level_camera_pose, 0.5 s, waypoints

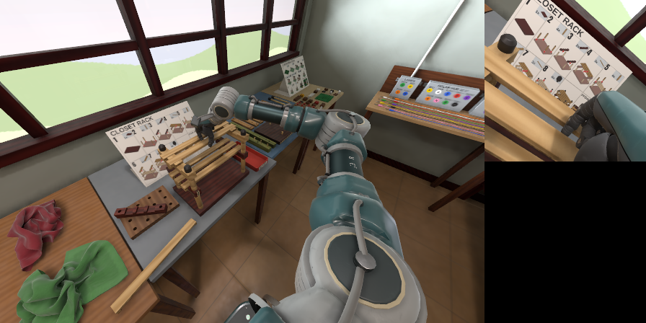R -147 404 529, -5 100 3, -75 -6 65, 20, tips 15 22 124, 15 72 125, 7 43 74, -10 40 66, -22 39 59. Base. Camera 672, 0 70 71, 100 0 0
R463601382495600503425494565020t500500500i500500500m500500500r500500500l500500500 B500500500

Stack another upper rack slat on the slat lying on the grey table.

R463601382495600503425494565012t500509500m500501500
